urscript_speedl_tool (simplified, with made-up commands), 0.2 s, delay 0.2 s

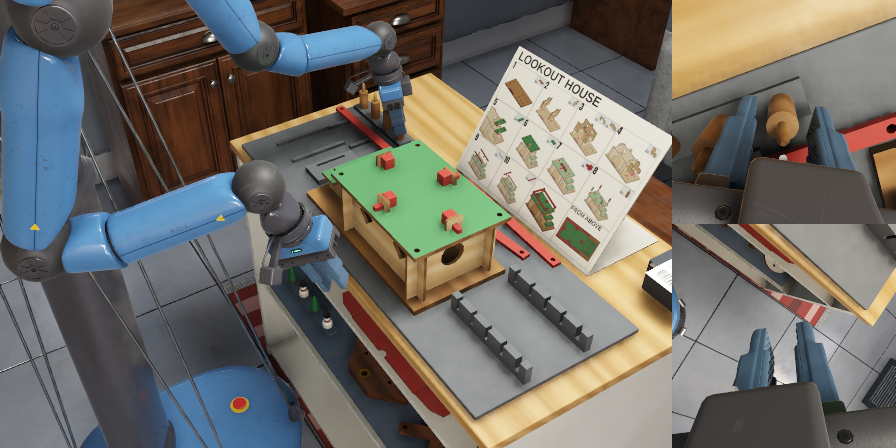R -44 854 872, 42 90 8, 89 -40 -21, 20. L 103 998 1530, 20 98 0, -1 0 -100, 40. Base. Camera 1063, -3 65 76, 100 5 0

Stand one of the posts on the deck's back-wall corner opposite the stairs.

right: speedl(in_tool([0.000, 0.000, 0.000, 0.00, 0.00, 0.00]), a=5)
right: rq_move(202)
left: speedl(in_tool([-0.002, 0.002, 0.002, 0.00, 0.00, 0.00]), a=5)
left: rq_move(147)
set_base([0.000, 0.000, 0.00])
